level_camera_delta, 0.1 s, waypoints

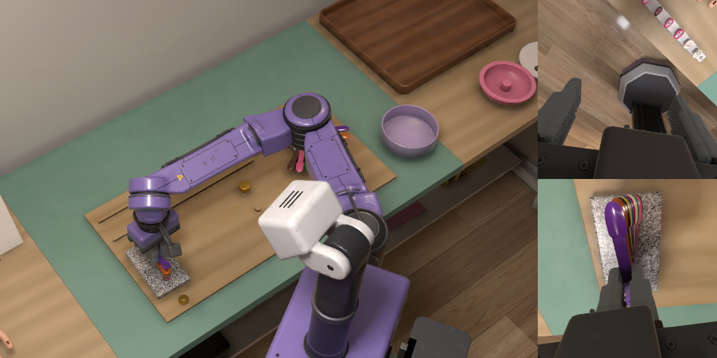R -166 1573 982, 0 100 0, 73 0 68, 11. L -396 1329 542, 0 100 0, 37 0 93, 94. Base. Camera 1655, 3 80 60, 100 -4 0

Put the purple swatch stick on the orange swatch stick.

R500518500500500500489 L499500499 B499500500
